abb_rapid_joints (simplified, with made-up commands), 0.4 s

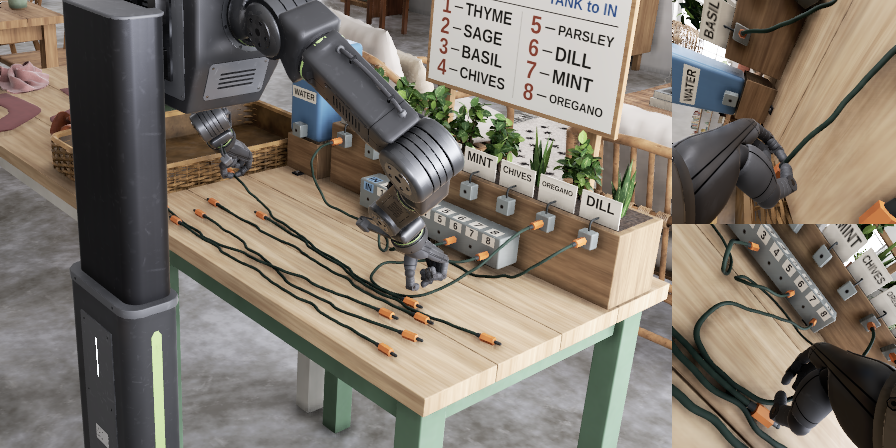R joints 13 64 -70 112 -3 -48 77, 346 -280 23, -5 -9 -99, 99 8 -6, 3, tips 14 27 91, 15 50 91, 6 36 62, -8 34 55, -18 33 50. L joints 58 63 -123 110 -7 -65 95, 366 358 41, 0 41 -91, -100 1 0, 0, tips 15 -31 90, 16 -46 91, 6 -38 52, -9 -36 46, -18 -35 42. Torso joints 893. Base. Camera -812 -1364 826, 60 69 -39, 76 -64 4
T_ROB_R: MoveAbsJ [13.3,63.7,-69.7,111.7,-3.5,-47.7,76.5], v10, fine, tool0;
T_ROB_R: g_MoveTo 3.2;
T_ROB_R: Set_thumb [14.2,27.5,90.7];
T_ROB_R: Set_index [15.1,50.2,91.4];
T_ROB_R: Set_middle [5.5,36.3,61.7];
T_ROB_R: Set_ring [-8.0,33.9,54.5];
T_ROB_R: Set_little [-17.6,33.0,49.5];
T_ROB_L: MoveAbsJ [57.7,63.1,-122.8,110.4,-7.1,-64.9,95.0], v10, fine, tool0;
T_ROB_L: g_MoveTo 0.0;
T_ROB_L: Set_thumb [14.6,-31.3,90.4];
T_ROB_L: Set_index [15.7,-46.1,91.4];
T_ROB_L: Set_middle [5.5,-37.7,52.0];
T_ROB_L: Set_ring [-8.7,-36.2,46.3];
T_ROB_L: Set_little [-18.4,-35.0,42.2];
Set_torso [892.6];
Set_base [0.0,0.0,0.0];

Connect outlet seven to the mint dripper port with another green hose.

T_ROB_R: MoveAbsJ [15.2,68.2,-71.3,113.6,8.2,-47.6,70.9], v100, fine, tool0;
T_ROB_R: g_MoveTo 9.9;
T_ROB_R: Set_thumb [14.2,23.0,91.1];
T_ROB_R: Set_index [14.0,54.8,92.1];
T_ROB_R: Set_middle [5.5,36.4,62.1];
T_ROB_R: Set_ring [-8.0,34.0,54.4];
T_ROB_R: Set_little [-17.6,33.0,50.4];
T_ROB_L: g_MoveTo 0.4;
T_ROB_L: Set_thumb [15.6,-42.6,84.3];
T_ROB_L: Set_index [17.6,-36.2,86.0];
T_ROB_L: Set_middle [5.5,-37.6,51.9];
T_ROB_L: Set_ring [-8.8,-36.2,46.1];
T_ROB_L: Set_little [-17.8,-34.2,43.0];
Set_base [0.0,-0.1,0.0];
